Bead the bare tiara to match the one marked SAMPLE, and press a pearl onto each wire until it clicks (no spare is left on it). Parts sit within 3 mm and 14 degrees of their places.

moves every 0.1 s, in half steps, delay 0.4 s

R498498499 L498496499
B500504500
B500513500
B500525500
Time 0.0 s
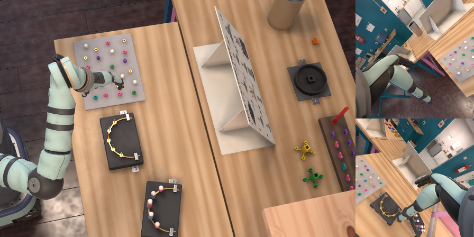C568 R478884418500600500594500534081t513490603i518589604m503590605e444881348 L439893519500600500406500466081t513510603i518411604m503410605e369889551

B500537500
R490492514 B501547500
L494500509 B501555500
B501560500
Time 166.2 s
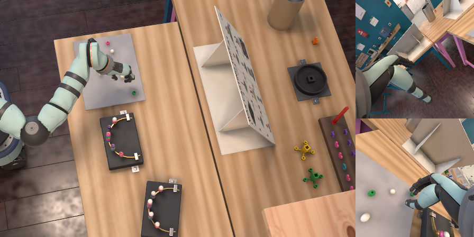C568 R491957466499600500600501501022t513522604i520556605m505556605e429923403 L418893579500600500406500465081t513510603i518411604m503410605e348889611

hold
R498508499
R498520499
R498526499
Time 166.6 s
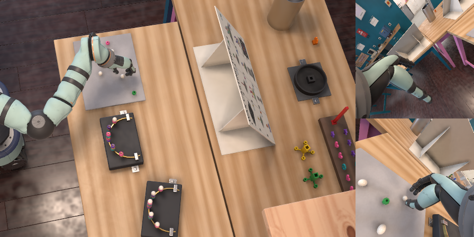C568 R491961471500600500600500502022t513522604i520556605m505556605e430925405 L418893579500600500406500466081t513510603i518411604m503410605e348889611

R498526499e499508502
R498518499
R498508499
R498504499
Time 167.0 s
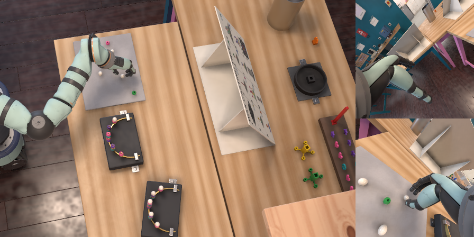C568 R491965471500600500600500502022t513522604i520556605m505556605e430927405 L418893579500600500406500466081t513510603i518411604m503410605e348889611

hold
hold
Rt500503500i500497500m500498500
Rt500505500i500495500m500495500
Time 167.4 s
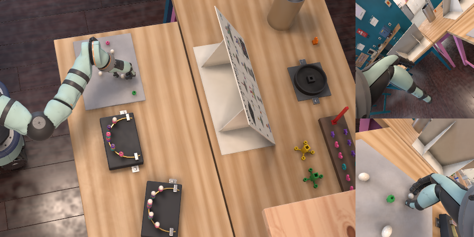C568 R491969471500600500600500502022t513522604i520556605m505556605e430928405 L418893579500600500406500466081t513510603i518411604m503410605e348889611

Ri500495500
Rt500505500i500495500m500495500
R498498499t500505500i500495500m500495500
Rt500505500i500495500m500495500
Rt500505500i500494500m500495500
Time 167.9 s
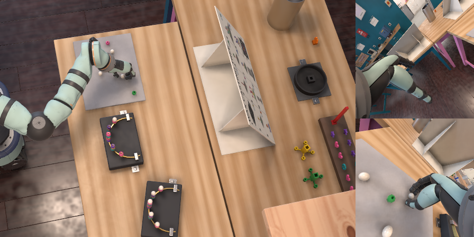C568 R491969471500600500600500502017t513524605i520553605m505554605e430928405 L418893579500600500406500466081t513510603i518411604m503410605e348889611

Rt500503499i500498499m500499499
Rt501507497i499497498m500498498
Rt501512496i498496498m500496498
hold
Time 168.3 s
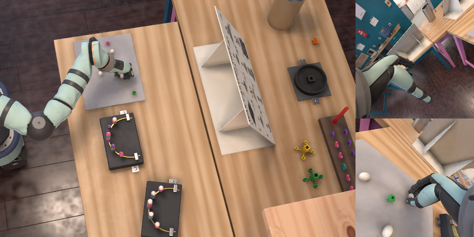C568 R491969471500600500600500502009t513527605i520549606m505549606e430928405 L418893579500600500406500466081t513510603i518411604m503410605e348889611

Rt501510497
Ri499495498m499496498
hold
hold
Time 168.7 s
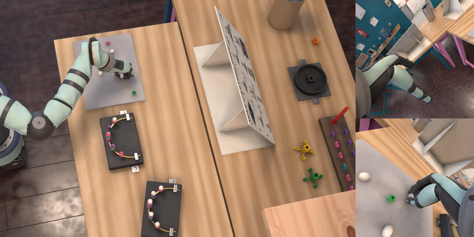C568 R491969471500600500600500502008t513528604i520548605m506549605e430928405 L418893579500600500406500466081t513510603i518411604m503410605e348889611

R499484498
R497470495
R494458478
R491450456
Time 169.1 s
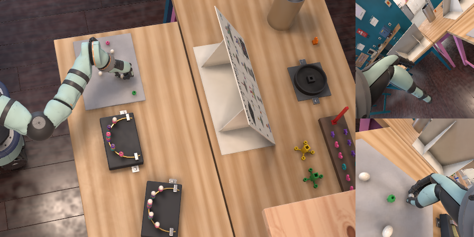C568 R491969471500600500600500502007t513528604i520548605m505548605e430928405 L418893579500600500406500466081t513510603i518411604m503410605e348889611

R487450434
R484452419
R484454413
R483460410
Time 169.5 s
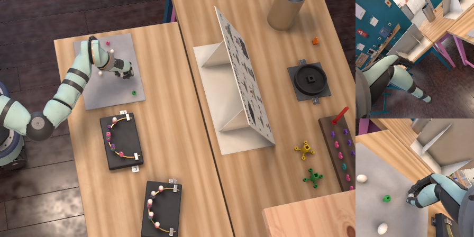C568 R491962467500600500600500502007t513528604i520548605m505548605e428923400 L418893579500600500406500466081t513510603i518411604m503410605e348889611

R483464409
R483468409
R483472409
R483476410
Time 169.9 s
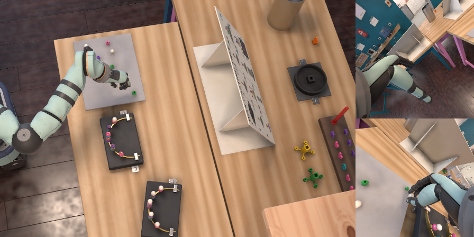C568 R488952450501600500600499502007t513528604i520548605m505548605e419915386 L418893579500600500406500466081t513510603i518411604m503410605e348889611

R486486422
R487496439t500509497
R490504460
R495510480
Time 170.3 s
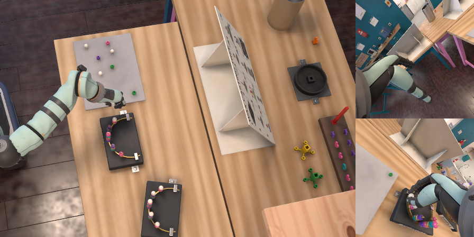C568 R484946429501600500600499502007t513528604i520548605m505548605e405905375 L418893579500600500406500466081t513510603i518411604m503410605e348889611

R498506491
hold
hold
R496496501
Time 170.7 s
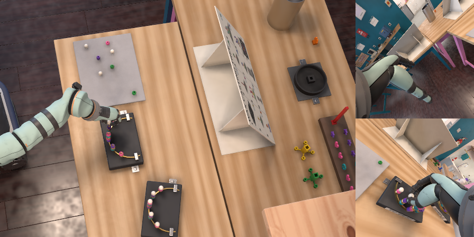C568 R482947417500600500600500502007t512528604i520548605m505548605e399899372 L418893579500600500406500466081t513510603i518411604m503410605e348889611

hold
R498500501
R499502502
R499506502
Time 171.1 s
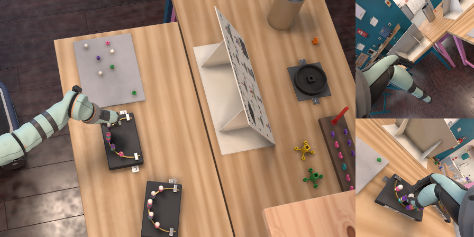C568 R482947417500600500600500502007t512528604i520548605m505548605e398899372 L418893579500600500406500466081t513510603i518411604m503410605e348889611

R498508501t500507498i500497499m500497499
Rt500502500i500499500m500499500
Rt500499500i500501500m500501500
Rt500499500i500501500m500501500
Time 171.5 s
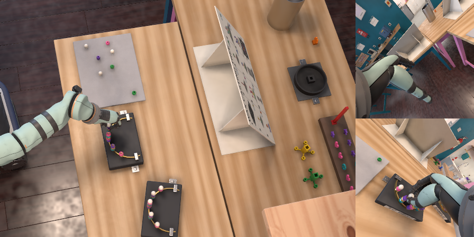C568 R483949417500600500600500502007t512528604i520548605m505548605e399900372 L418893579500600500406500466081t513510603i518411604m503410605e348889611

Rt500498500i500502500m500502500
Rt500498500i500503500m500503500
Rt500497500
Rt500499500i500503500m500503500
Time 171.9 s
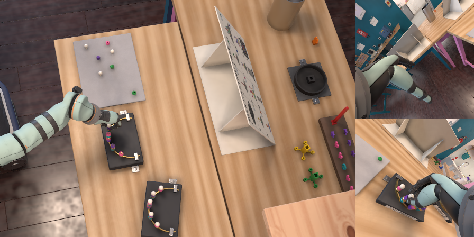C568 R482949417500600500600500502010t512527605i520549605m505550605e399900372 L418893579500600500406500466081t513510603i518411604m503410605e348889611

hold
Ri500502500
hold
Rm501501500
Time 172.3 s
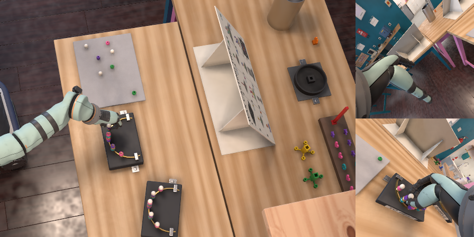C568 R482949417500600500600500502016t512524605i520553605m505553605e399900372 L418893579500600500406500466081t513510603i518411604m503410605e348889611

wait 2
R496492499
R496486499
R498480499
R498478499
R496484501
R496492501500498500500
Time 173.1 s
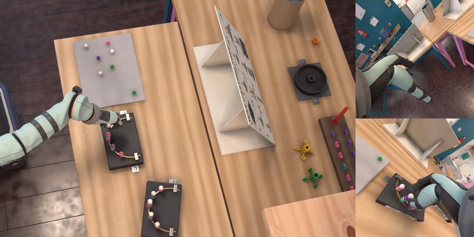C568 R482949417500600500600500502017t512525605i520554605m506554605e399900372 L418893579500600500406500466081t513510603i518411604m503410605e348889611

R498496499
Rt501503500i500497500m500497500
Rt501506500i500494500m500494500
hold
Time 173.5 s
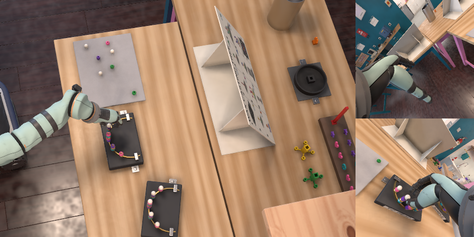C568 R482946417500600500600500502017t512525605i520554605m506554605e398899372 L418893579500600500406500466081t513510603i518411604m503410605e348889611

Rt500505500i500494500m500494500
Rt500505500i500494500m500494500
Rt500505500i500494500m500494500
Rt500505500i500495500m500495500
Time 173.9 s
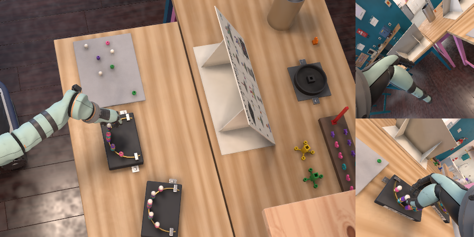C568 R482946417500600500600500503010t513528605i520551606m506551606e398899372 L418893579500600500406500466081t513510603i518411604m503410605e348889611

R498500501t500503499i499497499m500498499
R498506501t500509497i498494498m499495498
R498508499t501512496i498494498m499493497
R496510499t501510497m499495498
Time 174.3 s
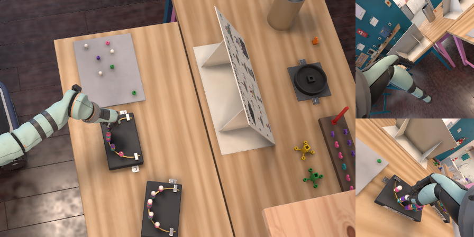C568 R482946417500600500600500503000t513533605i521544606m506544606e398899372 L418893579500600500406500466081t513510603i518411604m503410605e348889611

R498512501t501507498i500498499m500498499
R498516499t501506498
R498518499t501507498i499496499m500498500
R500520500
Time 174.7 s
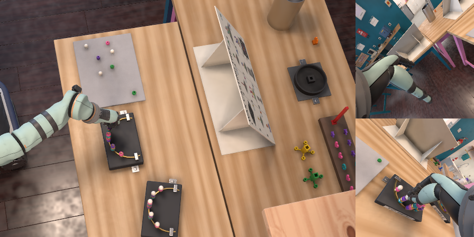C568 R482947417500600500600500503000t512535604i520541605m505540605e398899371 L418893579500600500406500466081t513510603i518411604m503410605e348889611

hold
hold
R500504500
R499490502t500506498i499497499m500499500
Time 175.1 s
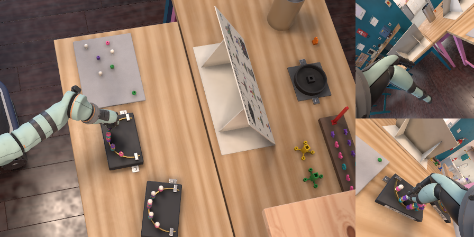C568 R482948417501600500600499502000t513535605i520541605m505539604e399900372 L418893579500600500406500466081t513510603i518411604m503410605e348889611

R496478515t500502500i500499500m500500499
R490470537500498500500t500497500i500504501m500503500
R482478566500494500500t500492500i500509500m500509500
R479494587500490500500t500487499i501514500m500514500
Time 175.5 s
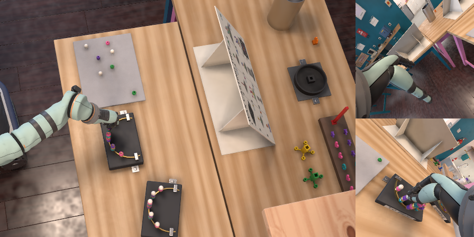C568 R482947417500600500600500503000t513535605i520541605m505539605e399900372 L418893579500600500406500466081t513510603i518411604m503410605e348889611

R480510596500490500500i500513500m500513501
R481518601500490500500t500493500i500509500
R481522601502488501500t500497500
R480526598502488499500m500502500
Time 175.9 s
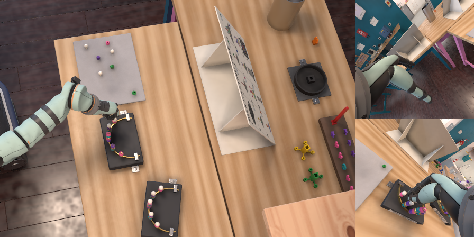C568 R480944428500600500600500506001t513531605i520545606m505545605e405904374 L418893579500600500406500465081t513510603i518411604m503410605e348889611

R479532596501490498500
R480536592500490500500
R483536578500492500500
R486534560500494500500
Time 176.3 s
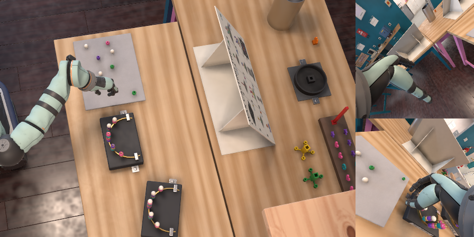C568 R477949450500600500599500514021t513522605i520556606m505556606e416913383 L419893579500600500406500466081t513510603i518411604m503410605e348889611

R490528539502496501500
R493522517
R497510505
hold
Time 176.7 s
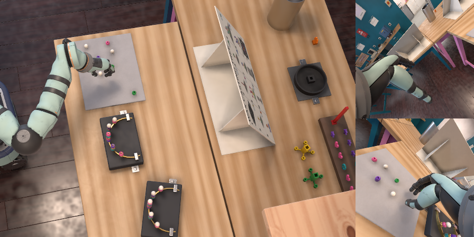C568 R473957469500600500598500521022t513522604i520556606m505557605e425922395 L418893579500600500406500465081t513510603i518411604m503410605e348889611

hold
R498510499
R498522499
R498524499
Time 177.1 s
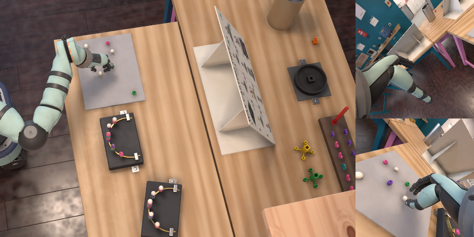C568 R472961473500600500598500522022t513522604i520556606m505557605e426924396 L418893579500600500406500466081t513510603i518411604m503410605e348889611

R498524499
R499518498
R496510499
R496504499
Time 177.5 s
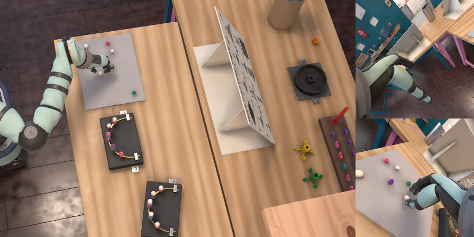C568 R472965473500600500598500522022t513522604i520556606m505557605e426926396 L418893579500600500406500466081t513510603i518411604m503410605e348889611

hold
hold
Rt500503500i500496500m500497500
Rt500505500i500494500m500495500
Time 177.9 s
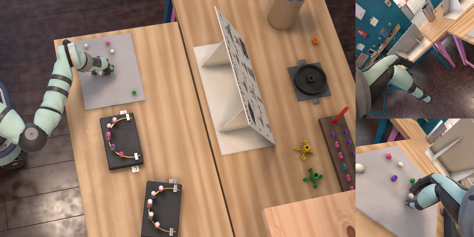C568 R472969473500600500598500522022t513522604i520556606m505557605e425928396 L418893579500600500406500466081t513510603i518411604m503410605e348889611

Rt500505500i500493500m500495500
Rt500505500i499492499m500495500
Rt500504500i499492499m500495500
Rt500504500i499493499m500495500
Rt500501500i500498500m500499500
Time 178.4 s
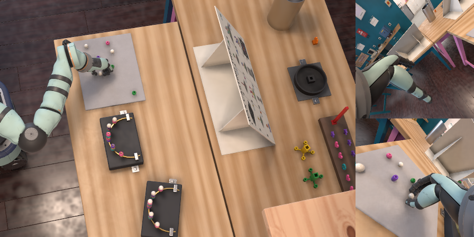C568 R472969473500600500598500522014t513526604i521553606m505553605e425928396 L418893579500600500406500466081t513510603i518411604m503410605e348889611

Rt500505499i499498499m500498499
Rt501509497i499496498m500497498
Rt501511497i499495498m500496498
Rt501512496i499494498m500495498
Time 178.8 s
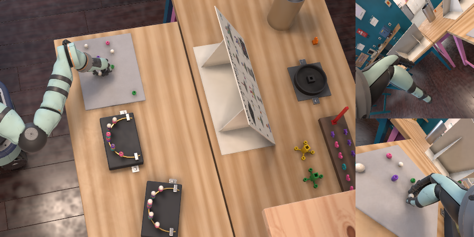C568 R472968473500600500598500522009t513527605i520548606m505549606e425928396 L418893579500600500406500466081t513510603i518411604m503410605e348889611

Rt501511497
hold
hold
R499486498
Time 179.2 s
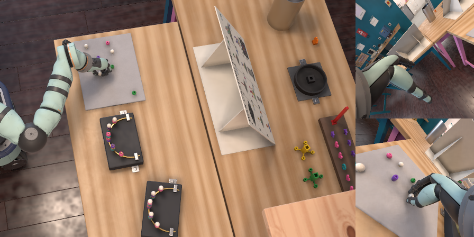C568 R472969473500600500598500522007t513529605i520548606m505549605e425928396 L418893579500600500406500466081t513510603i518411604m503410605e348889611

R500470494
R503458474
R505454452
R508450430
R512448418
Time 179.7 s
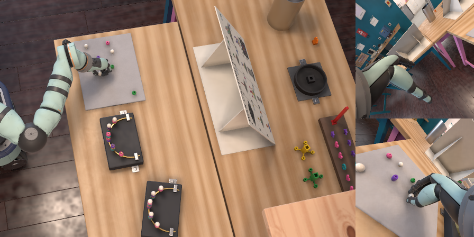C568 R472967472500600500598500522007t513529605i520548606m506549605e425926395 L418893579500600500406500466081t513510603i518411604m503410605e348889611

R511448414
R511450412
R514452410
R512456410
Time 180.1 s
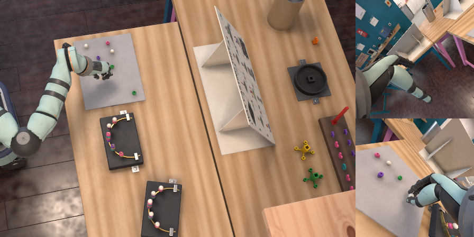C568 R474957460500600500598500522007t513529605i520548606m506549605e418917385 L418893579500600500406500466081t513510603i518411604m503410605e348889611

R512458410
R512460408
R512468408
R512474410498500499500
